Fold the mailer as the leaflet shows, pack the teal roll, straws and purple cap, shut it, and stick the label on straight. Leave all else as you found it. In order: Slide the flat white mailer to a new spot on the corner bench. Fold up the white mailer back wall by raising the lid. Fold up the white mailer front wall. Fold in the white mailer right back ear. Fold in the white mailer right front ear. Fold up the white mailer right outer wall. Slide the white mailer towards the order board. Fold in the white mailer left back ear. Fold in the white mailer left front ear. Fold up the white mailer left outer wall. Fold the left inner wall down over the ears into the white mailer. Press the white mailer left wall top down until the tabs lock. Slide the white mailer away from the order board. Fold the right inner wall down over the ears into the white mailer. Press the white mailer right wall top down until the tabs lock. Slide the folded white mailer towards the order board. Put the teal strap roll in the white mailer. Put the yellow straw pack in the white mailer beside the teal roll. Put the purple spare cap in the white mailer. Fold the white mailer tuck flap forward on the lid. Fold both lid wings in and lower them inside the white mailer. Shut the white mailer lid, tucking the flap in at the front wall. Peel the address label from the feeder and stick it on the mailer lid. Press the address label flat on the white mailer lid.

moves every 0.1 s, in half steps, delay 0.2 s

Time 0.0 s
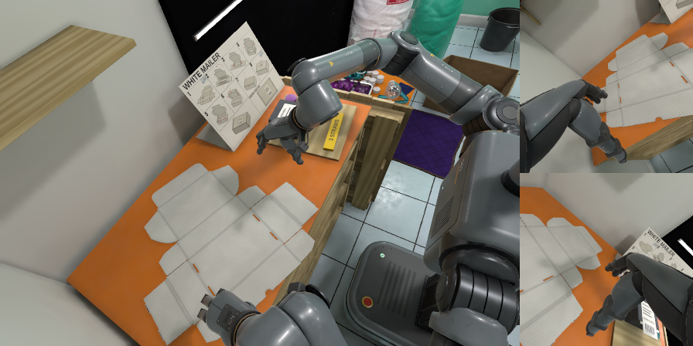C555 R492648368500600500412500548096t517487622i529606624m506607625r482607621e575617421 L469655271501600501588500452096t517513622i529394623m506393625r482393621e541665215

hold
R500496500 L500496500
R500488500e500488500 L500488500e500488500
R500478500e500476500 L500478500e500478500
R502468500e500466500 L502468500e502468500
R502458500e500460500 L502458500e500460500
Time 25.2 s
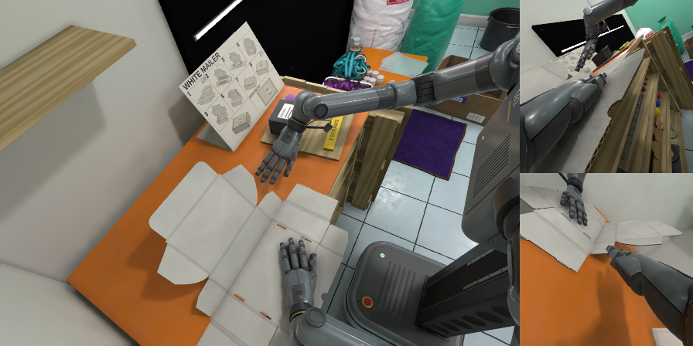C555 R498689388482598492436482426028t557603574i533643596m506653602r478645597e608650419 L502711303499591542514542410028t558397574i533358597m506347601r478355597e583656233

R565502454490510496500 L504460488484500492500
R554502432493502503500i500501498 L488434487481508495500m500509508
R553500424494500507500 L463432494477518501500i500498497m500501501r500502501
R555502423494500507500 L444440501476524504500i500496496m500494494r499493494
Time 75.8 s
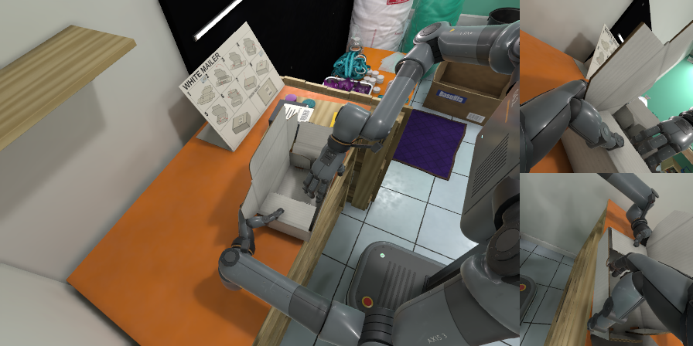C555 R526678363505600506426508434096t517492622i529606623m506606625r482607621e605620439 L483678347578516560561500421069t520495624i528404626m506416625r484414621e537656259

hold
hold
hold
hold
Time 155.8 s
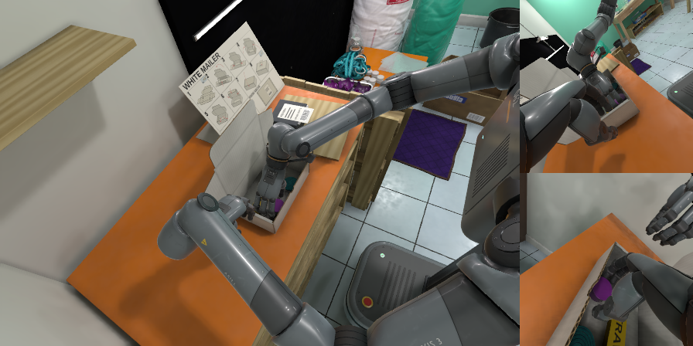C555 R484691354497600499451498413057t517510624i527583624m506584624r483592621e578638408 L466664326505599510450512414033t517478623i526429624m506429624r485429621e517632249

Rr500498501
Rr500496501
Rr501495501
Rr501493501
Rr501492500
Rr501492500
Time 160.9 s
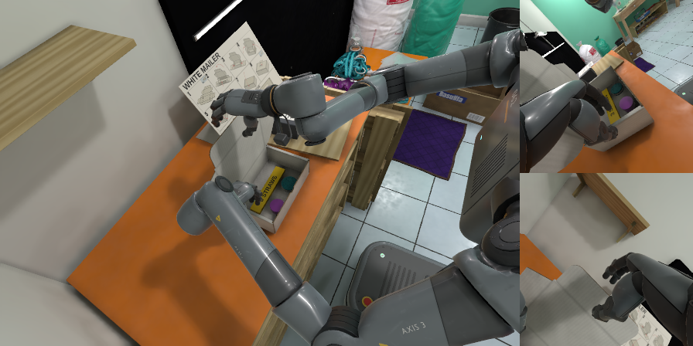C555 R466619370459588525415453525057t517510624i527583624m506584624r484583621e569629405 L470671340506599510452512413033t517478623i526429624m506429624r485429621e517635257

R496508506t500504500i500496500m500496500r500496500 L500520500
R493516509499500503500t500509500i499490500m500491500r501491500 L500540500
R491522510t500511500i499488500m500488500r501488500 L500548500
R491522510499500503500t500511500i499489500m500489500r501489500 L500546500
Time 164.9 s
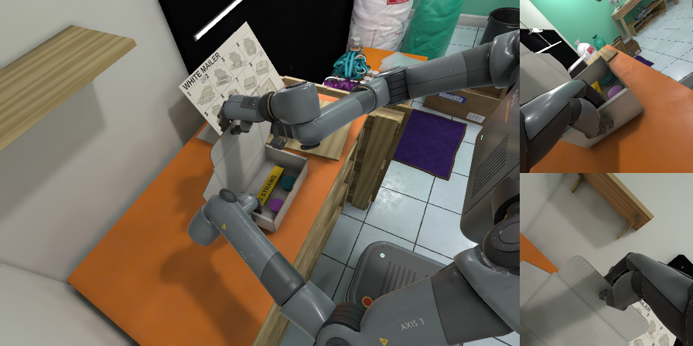C555 R464626373454585526418448525000t517540622i524555624m506553623r487551621e573633406 L470686341506599511451512414003t516462623i524442624m506442624r486442620e519640259

R543524478516500528500
R525530488517500530500t505534482m500490495r501493497
R506536498517500532500
R502540499519500531500
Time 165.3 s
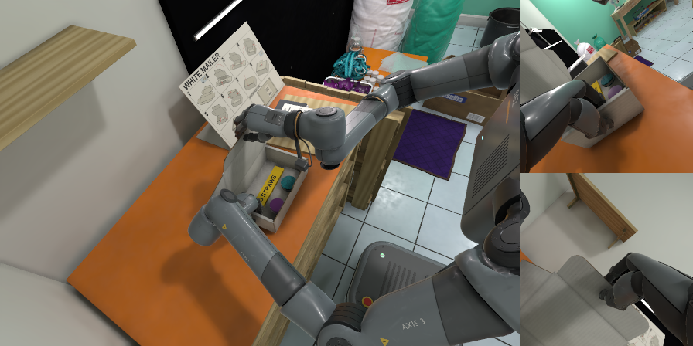C555 R472628369437570535431429518000t517541622i524555624m506553623r487551621e580639409 L470686340506599510451512414003t516462623i524442624m506442624r486442620e519640259

R506546498518500529500t506535480m500491495r500494498
R507550497518500529500e516508508
R507552497518500529500e511504506
R506554498517500530500e504506500
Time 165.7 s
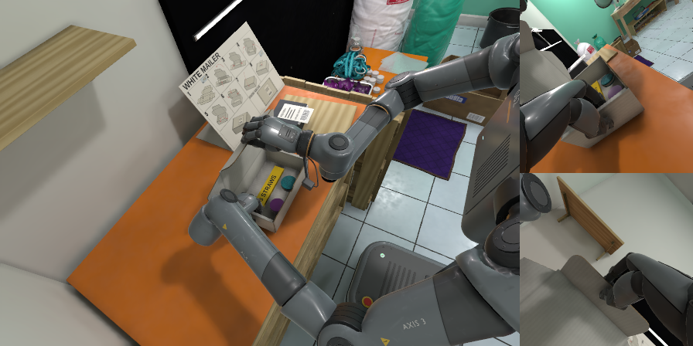C555 R474632368423547543451413506000t517541622i524555624m506553623r487550621e584641411 L470686340506599510451512414003t516462623i524442624m506442624r486442620e519640259

R503552497516500528500
R497536499511500517500 Lt507466482
R496520502
R496514502
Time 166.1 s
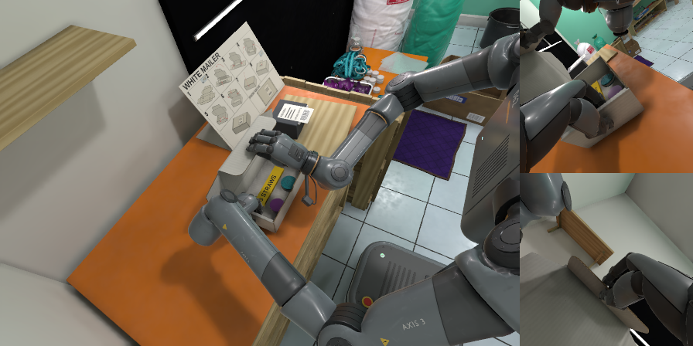C555 R476639367416524548470405496000t517540623i524555624m506553623r487549620e584642411 L470686340506599510451512414003t516462623i524443624m506442624r486442620e519640259

hold
Rt504528486i499483492m500494497r500498499
R494518502t501510496i500494498m500498499r500499500
R496524502t500499500i500501500m500501500r500501500
R498524501t500499500i500501500m500501500
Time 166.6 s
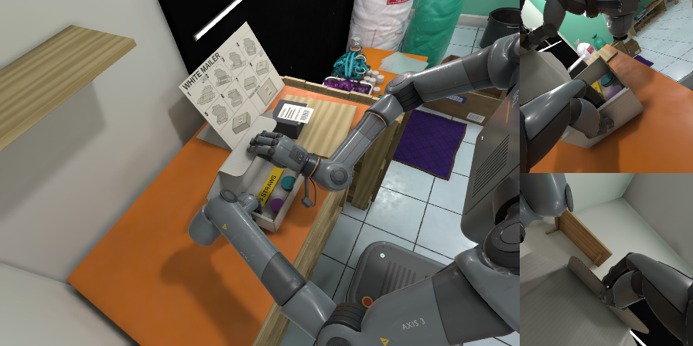C555 R476639367415524548471405495000t517540623i524555624m506553623r487549620e584642411 L470686340506599510451512414003t517462623i524443624m506442624r486442620e519640259

R498522501t500499500i500501500m500501500r500502500
R498524501t500499499i500501499m500501499r500502500
R500526500t500494499i500504499m500505499r499509501
R502526499t500487500i501510499m500512500r499517500
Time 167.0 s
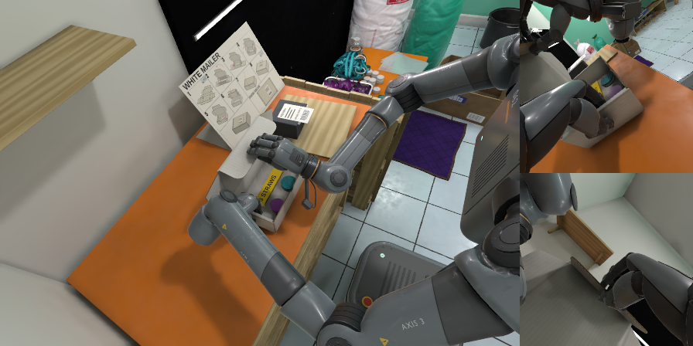C555 R476643367416525548470405496005t517537623i525560625m506557624r487551621e585643410 L470686340506599510451512414003t517462623i524443624m506442624r486442620e519640259

R501526497t500486500i501512499m500514500
R501526497t500491501i501509500m500512501r499510500
R502526499t500497501m500508501
R502526499i500499500r500502500
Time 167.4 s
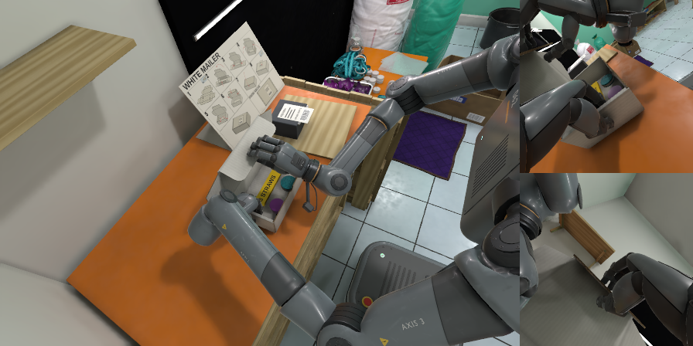C555 R477647367416525548469405496032t517524623i526574624m506571624r486567621e586645409 L470686340506599510451512414003t517462623i524442624m506443624r486442620e519640259

R502526499i500495499m500501500
R502524499i499493500m500499500
R506520498i499491500m500497500
R523508488i499490500m500496500
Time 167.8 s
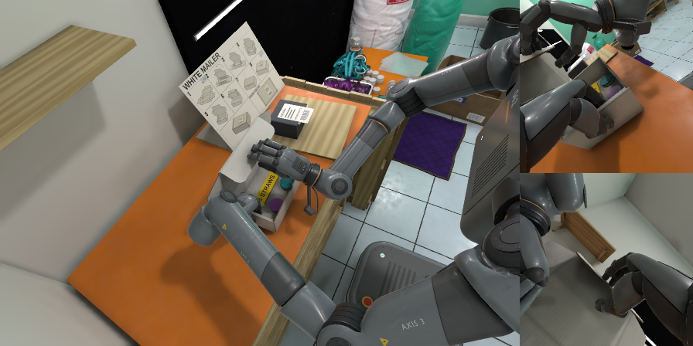C555 R478651366416525548470405496039t517523624i526579625m506577625r485570621e586646408 L470686340506599510451512414003t517462623i524442624m506443624r486443620e519640259

R546494481i499489499m500495500
R565484490i499491498m500496500e530504525
R575478508i499493498m500497500
R579476530i500499500
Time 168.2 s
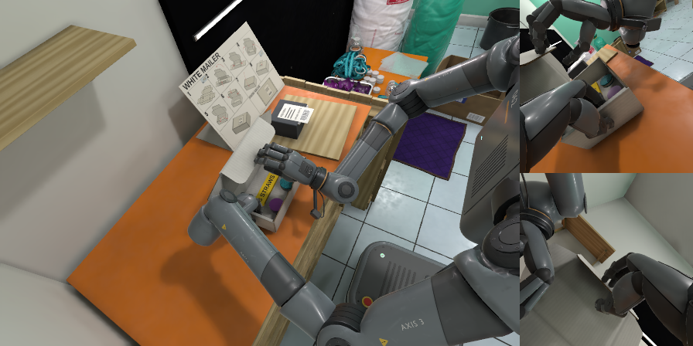C555 R485651363416525547469405496032t517523624i526571625m506573625r485570621e591647411 L470686340506599510451512414003t517462623i524442624m506443624r486443620e519640259

R576476542i500503501
R548484532
R516494513
hold
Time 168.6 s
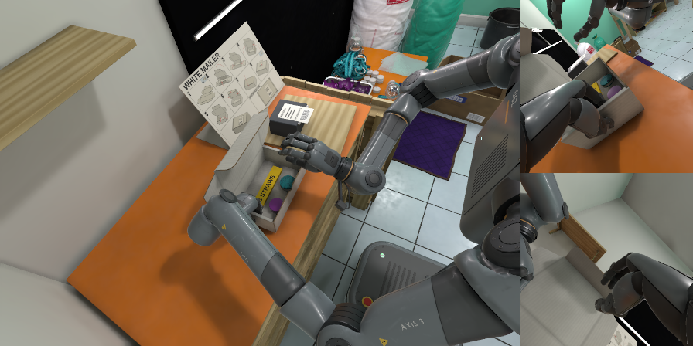C555 R501646369416526547469405496030t517523624i525569624m506570625r485570621e602646421 L470686340506599510451512414003t517462623i524442624m506443624r486443620e519640259

R497502499
hold
hold
hold
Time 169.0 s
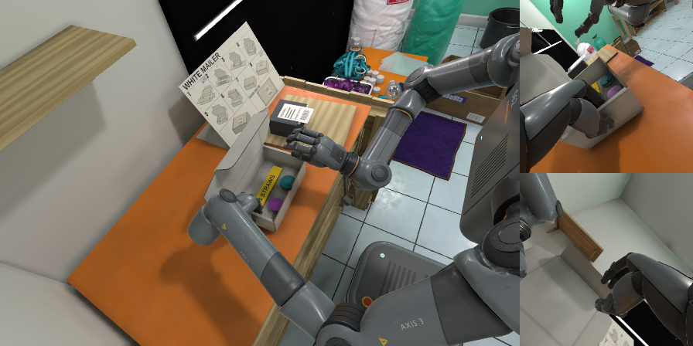C555 R501646370416526548469405496030t517523624i526569624m506570625r485570621e602646421 L470686340506599510451512414003t517462623i524442624m506443624r486443620e519640259

R502502499
hold
hold
hold
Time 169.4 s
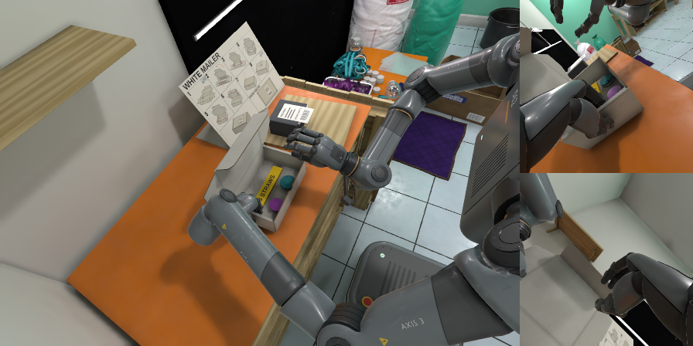C555 R502646370416526548469405496030t517523624i526569624m506570625r485570621e602646421 L470686340506599510451512414003t517462623i524442624m506443624r486443620e519640259

Lt502482493i499512495m500506498r500502499
Lt500499500i500501500m500501500r500501500
Lt500501500i500499500m500499500r500499500
Lt500501500i500499500m500498500r500498500
Lt500501499i500498499m500498499r500497500
Lt500502500i500498500m500497500r500497500
Lt500510500i501491500m500492500r499491500
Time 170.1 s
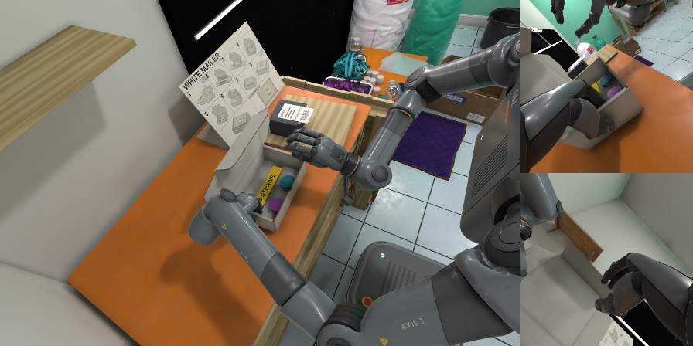C555 R502646370416526548469405496030t517523624i526569624m506570625r485570621e602646421 L470686340506599510451512414008t517465623i525440625m506440624r486441620e519640259

Lt500511500i501491500m500491500
Lt500508500i501494500m500494500
Lr500498501
hold
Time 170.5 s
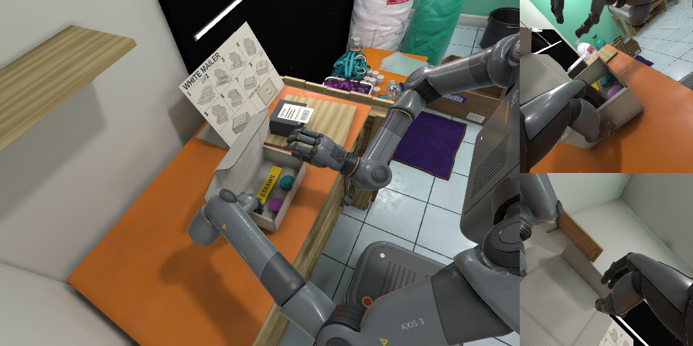C555 R502646370416526548469405496030t517523624i526570624m506570625r485570621e602646421 L470686340506599510451512414026t517474623i525432625m506432624r486432620e519640259

hold
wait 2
R500494515490498491500t500501500i500499500m500499500r500499500 L506456493
R499488529481494484500e520482527 L510418487500498500500
R501486534477494481500m500499500e524478531 L504414483502488495500
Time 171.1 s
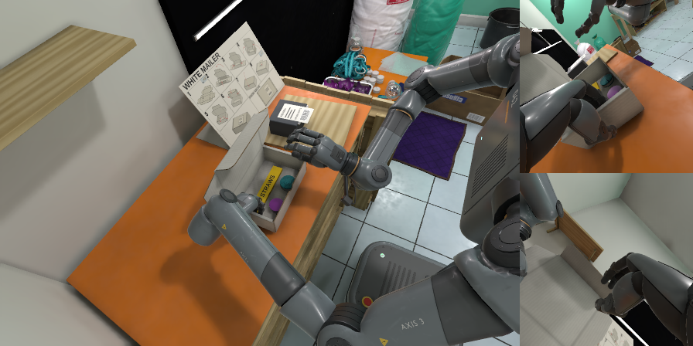C555 R501646370416527547468405497030t517523624i526569624m506570625r485570621e603646422 L470686340507599510451512414029t517476623i526431625m506431624r485431621e519639258

R501486534477494481500e525480529 L495434483503476490500
R498488533477494481500e527482528 L485454485504468488500
R498488533477494481500e526480526 L481468484504466488500
R498486533476494479500e526478526 L480472482504466488500
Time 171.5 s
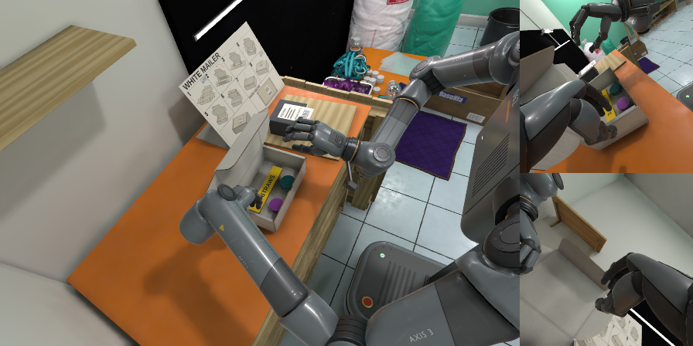C555 R501644377419546537455411511028t517524624i525569624m506569625r485569621e608641428 L470669337509599513463515408029t517476623i526431625m506431624r485431621e519636252

R499486535476494479500e523474525 L482470483504466488500
R501486534477494481500 L482472483504464488500
R499486535480494482500 L482472483504464488500
R497488534479494481500 L482472483504466488500
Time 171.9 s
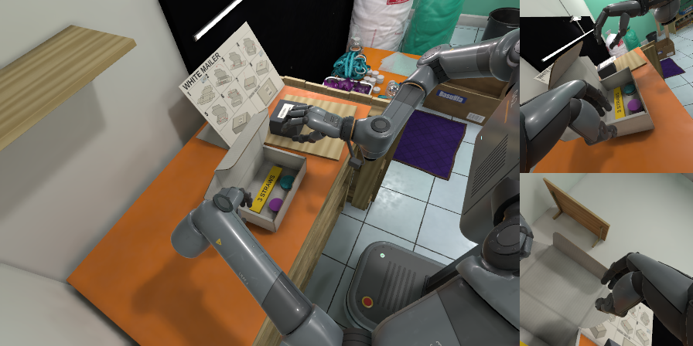C555 R501642384426563524441422523028t517524624i525569624m506569625r485569621e614636434 L466662333515597518489520403029t517476623i526431625m506431624r485431621e522636247

R497488534477494481500 L482472483504466488500
R498488533477494481500 L482472483504466488500
R499488535477496481500 L482472483504466488500
R499488535477496481500e516452524 L482472483502466488500
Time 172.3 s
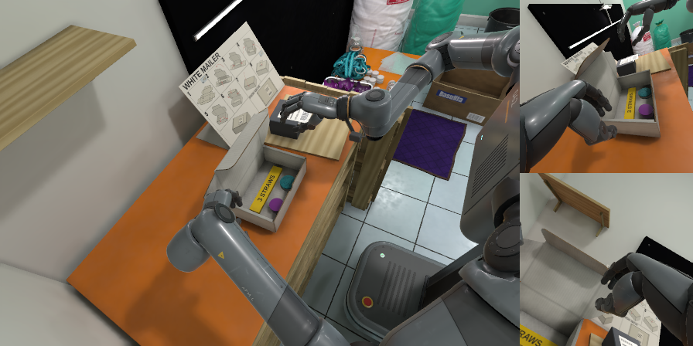C555 R501640391435575508430436532028t517524624i525569624m506569625r485569621e619629439 L462656330518595525517522404029t517476623i526431625m506431624r485431621e524636242

R497488536477494481500 L482472483502466488500
R497488536477494481500 L482474483504466488500
R497490536478494479500 L482472483504464488500
R497488536478494479500 L482472483504464488500
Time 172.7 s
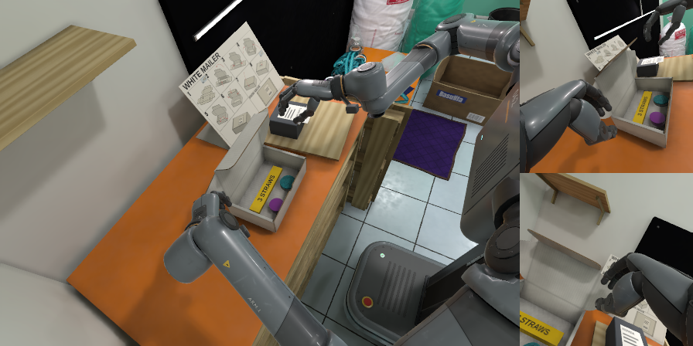C555 R501638398446584492421453538028t517524624i525569624m506569625r485569621e622618443 L458650327520593531543521412029t517476623i526431625m506431624r485431621e526635239

R497488536477494481500 L482470483504466488500
R496492536477494481500 L484474483504466488500
R489492537477496481500 L481472491504466488500
R466496538481496484500 L467470516503472490500
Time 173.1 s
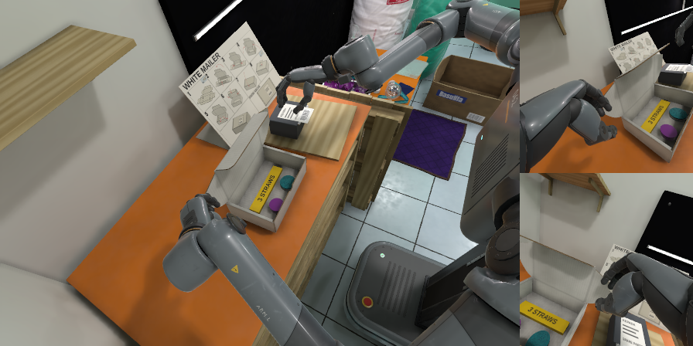C555 R501636405460588475413471540028t517524624i525569624m506569625r485569621e624608446 L454644323519590539566517427029t517476623i526431625m506431624r485431621e528634235

R442502537487496488500 L457470543501480493500
R425510533 L457482569
R425512529 L468494580
R454508515 L486500555
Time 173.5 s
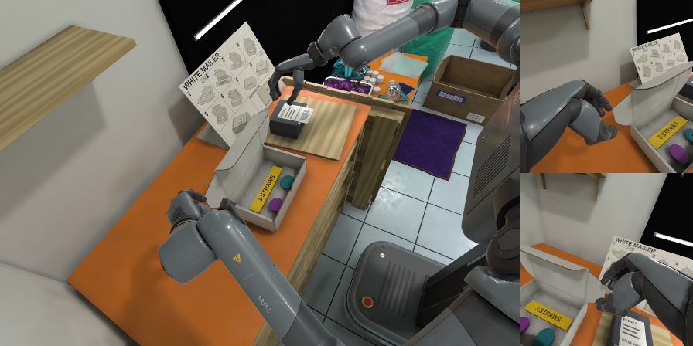C555 R493635412470588463409486540028t517524624i525569624m506569625r485569621e615605446 L447638329518588544580513441029t517476623i526431625m506431624r485431621e521631242

R486502503 L499498520
R504498498500502500500
hold
L499502498
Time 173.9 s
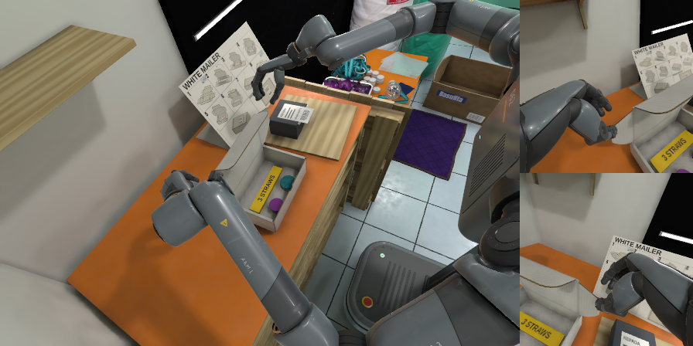C555 R484637415470588463409486540028t517524624i525569624m506569625r485569621e610606444 L444637339518588543580513441029t517476623i526431625m506431624r485431621e518631247

hold
hold
R500500500 L500500500
L500500500
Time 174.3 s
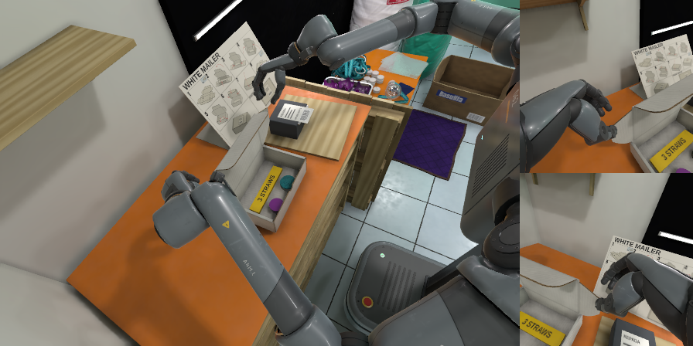C555 R484637415470588463410487541028t517524624i525569624m506569625r485569621e610607444 L444638338518588543580513441029t517476623i526431625m506431624r485431621e518631247

R500500500
hold
hold
hold
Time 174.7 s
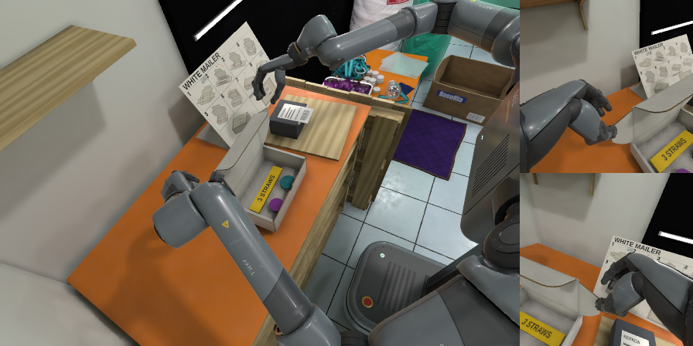C555 R484637415470588463410486541028t517524624i525569624m506569625r485569621e609607444 L444638338518588544580513441029t517476623i526431625m506431624r485431621e518631247

R499498498
Re499496503 L502498499e496500495
R500498500e499502503 Le494508496
Re499512503 L500498500e494516500
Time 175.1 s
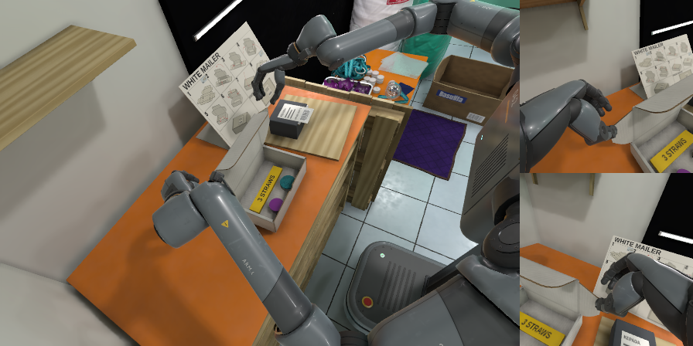C555 R484637415470588463410486541028t517524624i525569624m506569625r485569621e609606445 L444638338518588544580513441029t517476623i526431625m506431624r485431621e518631247

Re499516503 Le493518503
Re498518501 Le490520502
Re498520501 Le490522502
Re498520501 Le491520504
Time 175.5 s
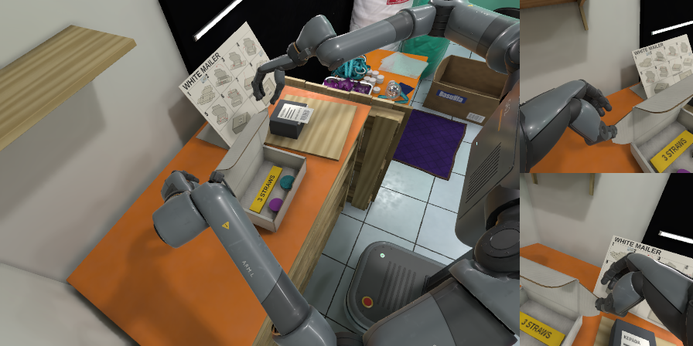C555 R484637415470588463410486541028t517524624i525569624m506569625r485569621e609610445 L444638338518588544580513441029t517476623i526431625m506431624r485431621e516635247

R500498500e498516501 L500500500e493516503
R500500500e498512501 Le494512502
hold
hold
